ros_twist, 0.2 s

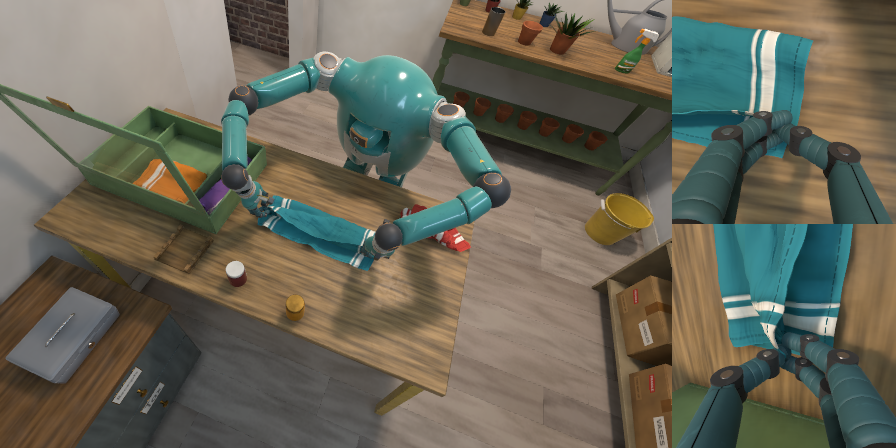R 535 -174 55, -35 8 -93, 92 21 -33, 0, tips 0 -1 144, 12 6 147, -12 1 146. L 478 229 57, -31 -15 -94, -26 96 -7, 0, tips 0 1 142, 12 0 144, -12 -7 147. Base. Camera 1080 342 1021, -53 -23 -81, -52 85 9

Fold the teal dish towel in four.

right_twist: {linear: {x: 0.046, y: 0.006, z: -0.064}, angular: {x: 0.00, y: 0.08, z: 0.00}}
right_gripper: {position: 0.000}
right_thumb: {thumb_x: 0.000, thumb_y: 0.000, thumb_z: 0.000}
right_index: {index_x: 0.000, index_y: 0.000, index_z: 0.000}
right_middle: {middle_x: 0.000, middle_y: 0.000, middle_z: 0.000}
left_twist: {linear: {x: 0.056, y: 0.010, z: -0.064}, angular: {x: -0.01, y: 0.07, z: 0.00}}
left_gripper: {position: 0.000}
left_thumb: {thumb_x: 0.000, thumb_y: 0.000, thumb_z: 0.000}
left_index: {index_x: 0.000, index_y: 0.000, index_z: 0.000}
left_middle: {middle_x: 0.000, middle_y: 0.000, middle_z: 0.000}
cmd_vel: {linear: {x: 0.000, y: 0.000}, angular: {z: 0.00}}
